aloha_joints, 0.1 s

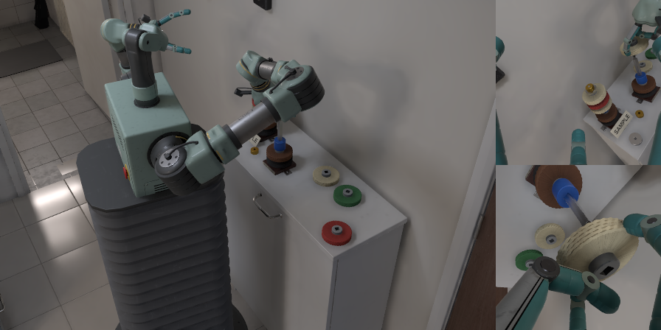R joints 116 3 -102 111 -119 82 -115, 444 102 243, 39 16 -90, 84 34 43, 77, tips 0 27 98, 49 27 146, -49 27 146. L joints 13 49 90 142 -103 124 -117, 239 383 421, 88 -47 -7, -47 -88 1, 142, tips 0 82 147, 71 -41 147, -71 -41 147. Torso joints 455. Base. Camera -183 -1300 1307, 27 72 -64, 93 -37 -2
[0.229, 0.851, 1.565, 2.478, -1.793, 2.171, -2.051, 1.00, 0.000, 0.082, 0.147, 0.071, -0.041, 0.147, -0.071, -0.041, 0.147, 2.016, 0.054, -1.781, 1.933, -2.080, 1.435, -2.008, 0.54, 0.000, 0.027, 0.098, 0.049, 0.027, 0.146, -0.049, 0.027, 0.146, 0.455, 0.000, 0.000, 0.000]

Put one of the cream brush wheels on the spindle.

[0.233, 0.853, 1.565, 2.481, -1.790, 2.171, -2.045, 1.00, 0.000, 0.082, 0.147, 0.071, -0.041, 0.147, -0.071, -0.041, 0.147, 2.003, 0.023, -1.786, 1.906, -2.093, 1.428, -1.996, 0.43, 0.000, 0.027, 0.098, 0.028, 0.024, 0.144, -0.027, 0.025, 0.144, 0.455, 0.000, 0.000, 0.000]
